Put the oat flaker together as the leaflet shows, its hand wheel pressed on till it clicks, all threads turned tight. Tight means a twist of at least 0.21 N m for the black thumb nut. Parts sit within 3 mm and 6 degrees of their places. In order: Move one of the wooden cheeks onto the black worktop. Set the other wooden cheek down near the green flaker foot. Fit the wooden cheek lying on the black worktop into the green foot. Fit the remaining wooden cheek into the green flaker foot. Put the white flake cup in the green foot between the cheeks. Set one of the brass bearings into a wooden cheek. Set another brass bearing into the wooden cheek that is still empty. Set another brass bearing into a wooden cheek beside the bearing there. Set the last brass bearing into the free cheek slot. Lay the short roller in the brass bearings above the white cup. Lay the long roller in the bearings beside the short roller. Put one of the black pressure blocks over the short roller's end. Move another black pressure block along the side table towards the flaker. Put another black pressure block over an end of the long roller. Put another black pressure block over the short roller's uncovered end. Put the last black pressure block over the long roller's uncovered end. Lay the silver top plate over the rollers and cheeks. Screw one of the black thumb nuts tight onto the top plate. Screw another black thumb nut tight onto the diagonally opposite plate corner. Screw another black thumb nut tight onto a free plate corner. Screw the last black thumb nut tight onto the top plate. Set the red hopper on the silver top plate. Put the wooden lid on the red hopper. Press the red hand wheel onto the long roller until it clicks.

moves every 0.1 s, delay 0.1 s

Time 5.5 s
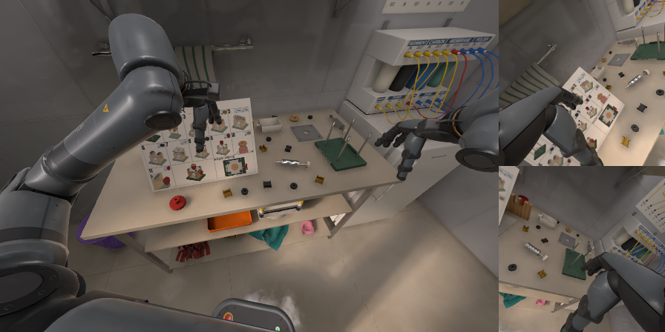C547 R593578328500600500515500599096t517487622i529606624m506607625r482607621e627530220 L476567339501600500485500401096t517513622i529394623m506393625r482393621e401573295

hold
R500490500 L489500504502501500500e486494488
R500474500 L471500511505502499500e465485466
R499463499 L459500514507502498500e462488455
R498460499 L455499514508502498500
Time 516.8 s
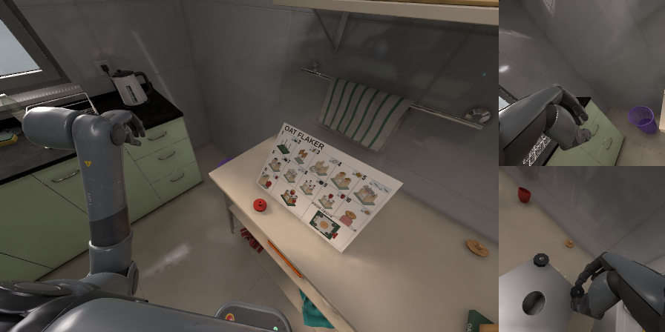C547 R676623230500600501562499579013t518524624i525563625m506545563r486543556e587592167 L416584355496594534511534407014t516469623i525438624m506438624r487460566e426619265

R512500509t500499500i500502500
R501500511t499501499i500503500
R491500510
R486501511t501509499
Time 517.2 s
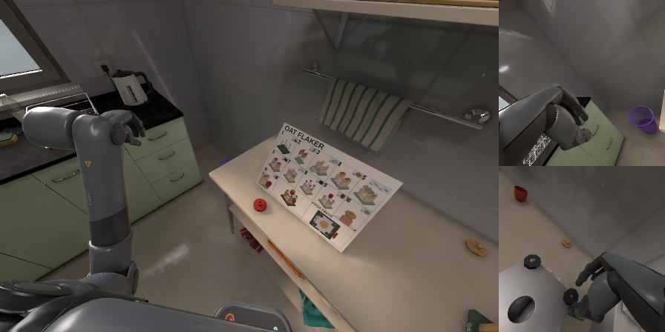C547 R678623232501600500562499579023t515515624i525565625m506545563r486543556e589592168 L416584355496594534511534407014t516469623i525438624m506438624r487460566e426619265

R484500510t504510499
R483499497t505511499 L499501501
R486500481t504510499e479506495
R497500480t501503500i500502500m500499503r500499503e488511503
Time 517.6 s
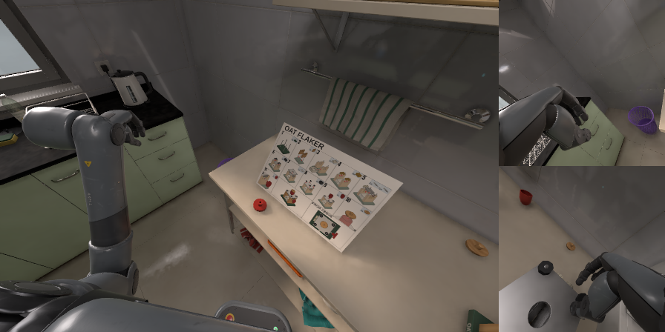C547 R672623232501600500562499579015t517524623i525566625m506545563r486543556e582594166 L416584355496594534511534407014t516469623i525438624m506438624r487460566e426619265

R510500487m500499507r500499505e502508507
R516501490t499499501r500499505
R518501491r500499504
R517501502m500500502 L502499500
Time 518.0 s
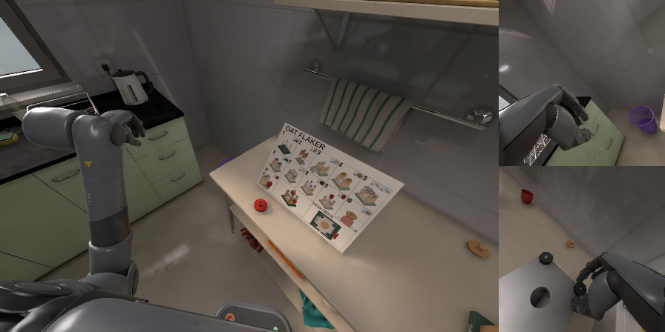C547 R675623226501600501561499579016t518525623i526572626m506544570r487542561e585595168 L416584355496594534511534407014t516469623i525438624m506438624r487460566e426619264

R514500517i500495499m500500501
R502499520i500498499m500500502r500499502 L500500500
R490500515m500500502 L499501500
R484500512t503505499i500501500r500500502
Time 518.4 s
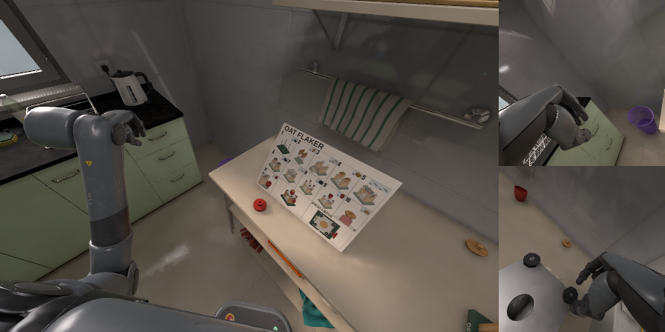C547 R679623232501600500562499579019t513520624i525567625m506544572r487540564e588596171 L417584355496594534511534407014t516469623i525438624m506438624r487460566e425619265

R482500511t506508499 L498500500
R483500499t507511499 L498501501
R486500483t505511499
R497500480t502504499
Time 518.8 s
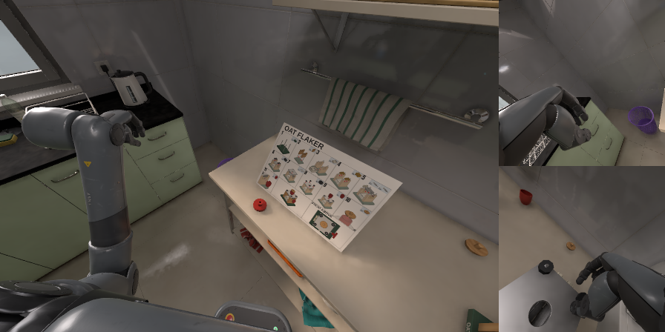C547 R672623232501600501562499579014t518525623i525568625m506544573r487541565e582597168 L416584355496594534511534407014t516469623i525438624m506438624r487460566e426619264

R509500486t499499500m500500501r500500501 L501499499
R516500489m500500502
R518501490t498497501
R517501503i500494499 L502499500
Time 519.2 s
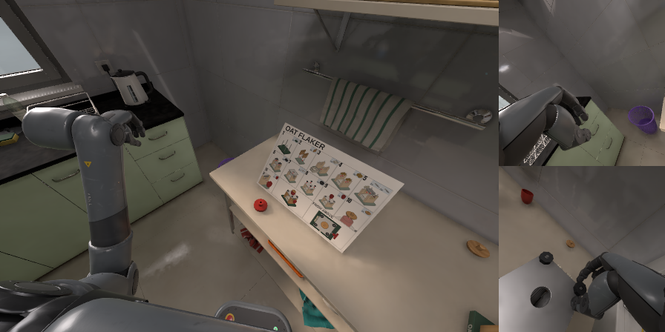C547 R675623226501600501561499579015t518526623i526572626m506543574r487541566e585595168 L416584355496594534511534407014t516469623i525438624m506438624r487460566e426619265

R514500518i499494499
R502500520i500498500 L500500500
R490500514
R483500512t503505499i500501500 L498501501
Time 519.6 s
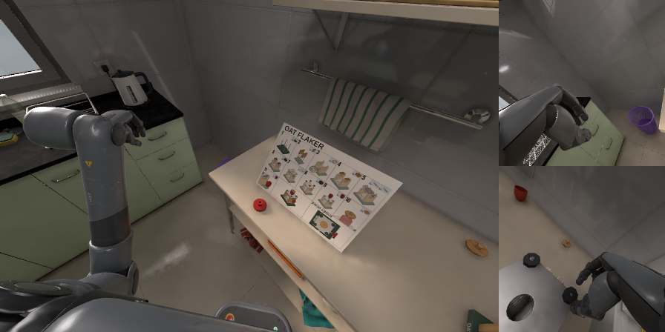C547 R679623232501600500562499579019t512520624i525567625m506544575r487541566e588596171 L417584355496594534511534407014t516469623i525438624m506438624r487460566e425619265

R482500512t507507499 L497501500
R482500499t508510499
R485500483t506511499 L499501501
R497500480t502505499
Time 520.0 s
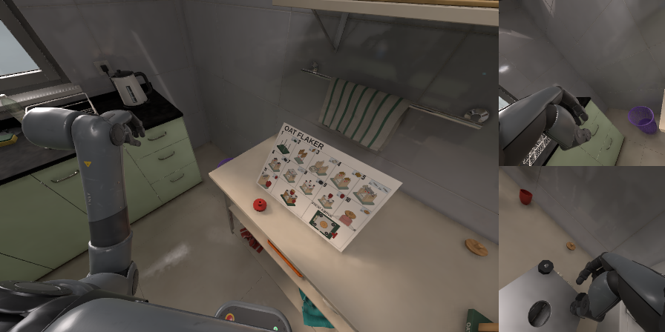C547 R672623232501600500562499579014t518525623i525567625m506544575r487541566e582596168 L416584355496594534511534407014t516469623i525438624m506438624r487460566e426619264

R510500486t499499500r500500501 L502499499
R516500489
R518501491t498497501
R517501503i500494500 L502499500
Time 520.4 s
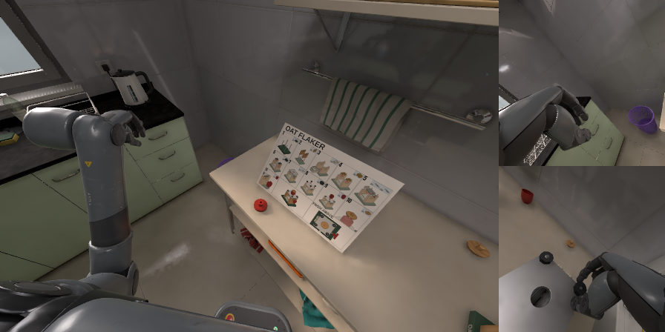C547 R675623226501600501561499579015t518526623i526572625m506544575r487541567e585595168 L417584355496594534511534407014t516469623i525438624m506438624r487460566e426619264

R514500518i499494499
R502500519i500498500
R490500513 L499501501
R483500513t503505499i500501500 L498501500
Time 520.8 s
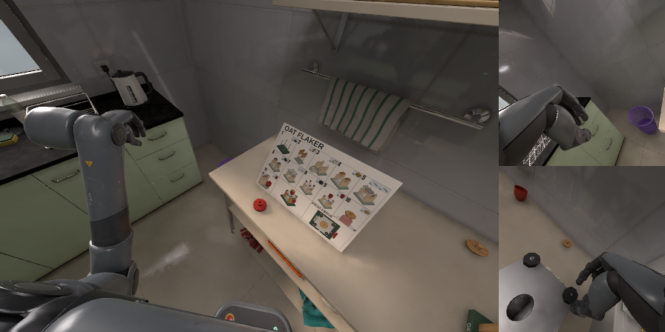C547 R679623232501600500562499579018t513520624i525566625m506544575r487541567e588596170 L417584355496594534511534407014t516469623i525438624m506438624r487460566e425619265

R482500512t506507499i500501500 L497501500
R482500499t508510499 L497501501
R486500483t506511499
R497500481t502505500
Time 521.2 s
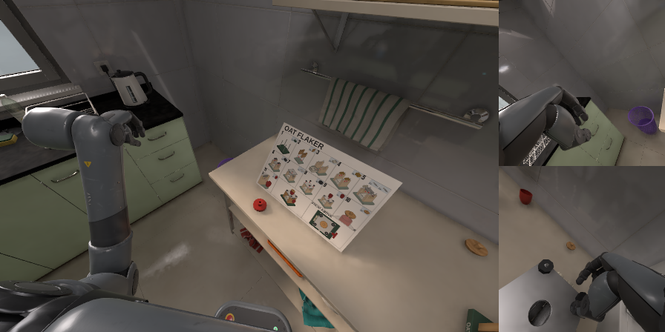C547 R672623232501600500562499579014t518525623i525567625m506544575r487541567e582596167 L416584355496594534511534407014t516469623i525438624m506438624r487460566e426619265

R510500487t499499500 L501499499
R516500489t498497501 L502499500
R517501490t498497500
R517501503i500494499 L502499500
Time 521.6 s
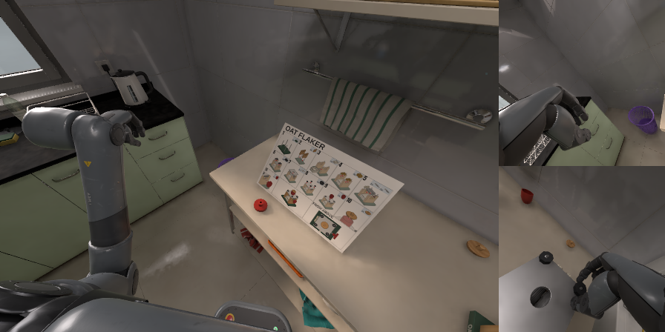C547 R675623226501600501562499579016t518526624i526572626m506544575r487541567e585595167 L416584355496594534511534407014t516469623i525438624m506438624r487460566e426619265

R514500518 L501499499
R502500519
R490500513i500501500
R484500513t503505500i500501500 L499501500
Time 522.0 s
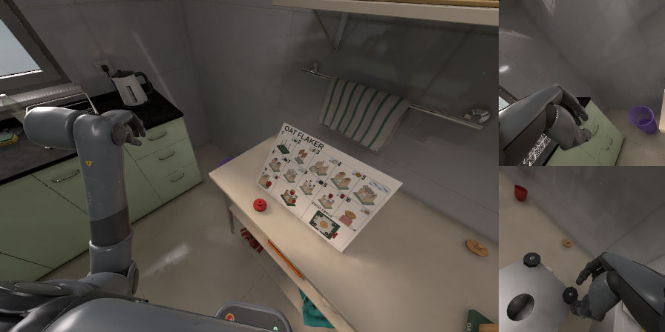C547 R679624232501600500562499579018t513520623i525567625m506544575r487541567e588595170 L417584356496594534511534407014t516469623i525438624m506438624r487460566e425619265

R482500512t506507500 L497501500
R482500499t508510500 L497501500
R485500483t506511499
R497500480t502505499
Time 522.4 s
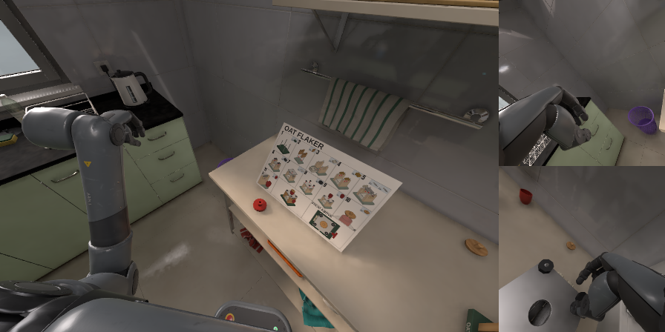C547 R672623232501600500562499579014t518525624i525568625m506544575r487541567e582596167 L416584355496594534511534407014t516469623i525438624m506438624r487460566e426619264

R510500487t499500500 L501499499
R516500489t498497500
R516501488 L502500501
R510501489i500494499 L502499501
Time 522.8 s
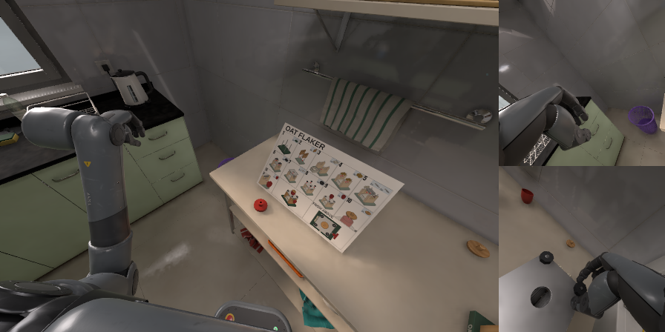C547 R675623226501600501561499579015t518526623i526573626m506544575r487541567e584595167 L416584355496594534511534407014t516469623i525438624m506438624r487460566e426619264

Ri499493499 L501499499
Ri499493499 L500500499
Ri499492499
R499500500i499491498 L499500500
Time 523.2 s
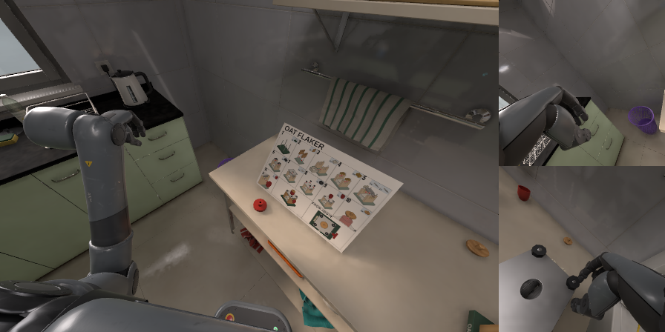C547 R677624225501600501562499579016t517525623i526572626m506544575r487541567e584595168 L417584355496594534511534407014t516469623i525438624m506438624r487460566e425619265

R499500500i499490498 L498500499
hold
R502499505i499491498
R508499518i499490498
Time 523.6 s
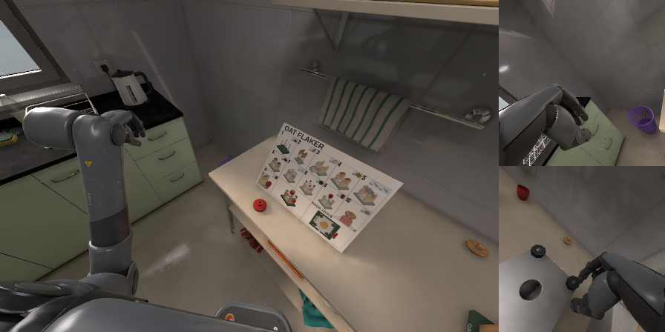C547 R677624225501600501562499578015t517525623i526569625m506544575r487541567e585595168 L416584355496594534511534407014t516469623i525438624m506438624r487460566e425619265

R507500524
R497500518i500501500
R487500512i500506501
R483500513t504507500 L499500500
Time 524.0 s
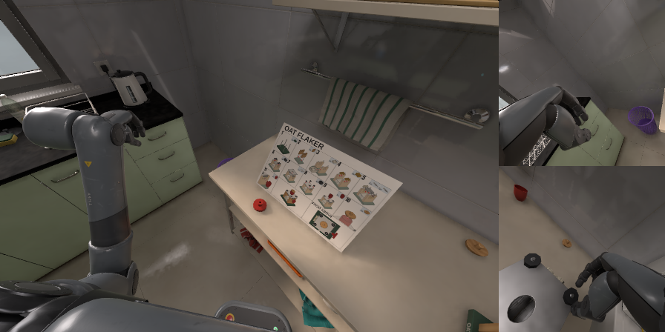C547 R678623232501600500562499579018t512519624i525562624m506544575r487541567e587595170 L416584355496594534511534407014t516469623i525438624m506438624r487460566e425619265

R482500508t506510500i500504501
R483500492t507512500 L498501501
R490501480t505510499
R503500481t501502499 L501499499
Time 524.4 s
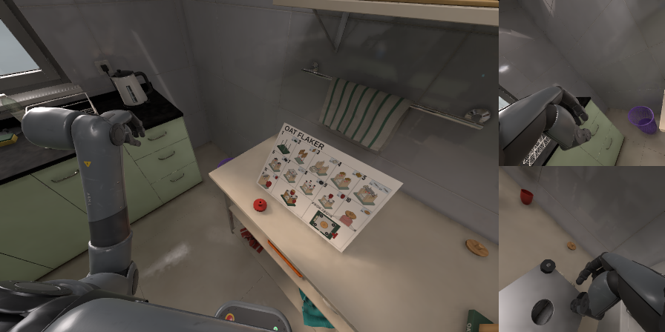C547 R671623230501600500562499579012t518527624i525567625m506544575r487541567e582596167 L416584355496594534511534407014t516469623i525438624m506438624r487460566e425619264

R513500487t498498500 L502499500
R517500489t498496500
R518501495 L502500501
R517501510500501500500i499494499 L502499499
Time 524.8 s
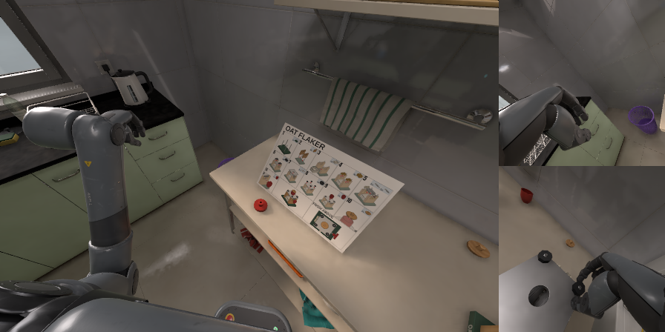C547 R676623226501600501562499579015t517526623i526572626m506544575r487541567e585595167 L416584355496594534511534407014t516469623i525438624m506438624r487460566e426619265

R510500520i500495499
R496499517i500499500
R486499513 L498501501
R483500514t504506500i500501500
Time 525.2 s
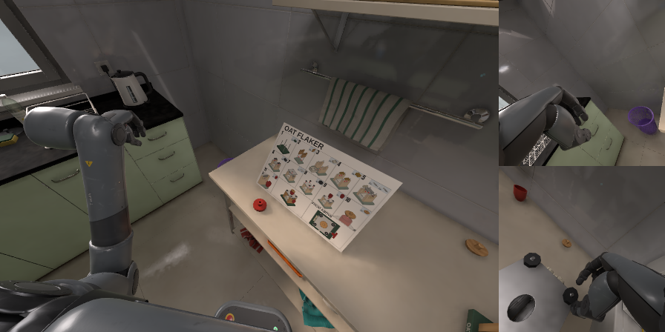C547 R678624232501600501562499578019t512520624i525567625m506544575r487541567e587595170 L417584355496594534511534407014t516469623i525438624m506438624r487460566e425619265

R482500508t506509500 L497501500
R483500492t506511499
R490500480t504510499
R503500482t501502500
